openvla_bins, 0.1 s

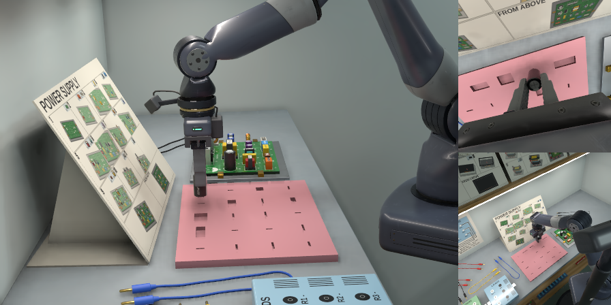R -53 45 1200, 3 96 29, -3 -29 96, 24. Camera 453, -3 -96 -29

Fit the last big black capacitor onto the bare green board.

129 116 134 128 128 128 0
